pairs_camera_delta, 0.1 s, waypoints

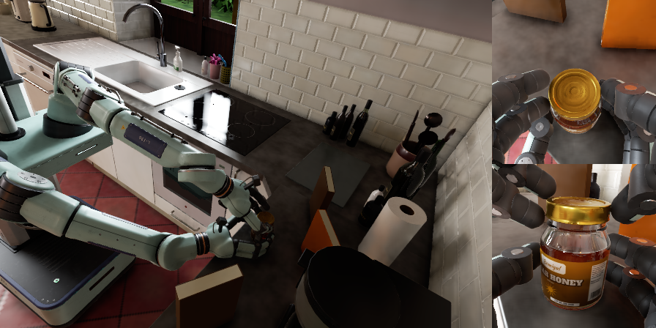R 48 202 830, 90 -10 43, 40 60 -69, 55, tips 0 -39 176, 15 38 178, -15 38 178. L 53 156 795, 60 53 60, 21 62 -75, 50, tips 0 38 176, 15 -33 177, -15 -36 178. Camera 1508, 15 -79 -60

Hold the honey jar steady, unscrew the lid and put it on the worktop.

R: position x=-1 y=+0 z=-1 rotation rx=+0.0 ry=-0.3 rz=-0.1 grip=-15 thumb thumb_x=+0 thumb_y=+29 thumb_z=-9 index index_x=+0 index_y=-23 index_z=-6 middle middle_x=+0 middle_y=-23 middle_z=-6 | L: position x=-1 y=+0 z=+1 rotation rx=-0.5 ry=+5.5 rz=+3.5 grip=+18 thumb thumb_x=+0 thumb_y=+10 thumb_z=+1 index index_x=+0 index_y=-11 index_z=+1 middle middle_x=+0 middle_y=-8 middle_z=+0
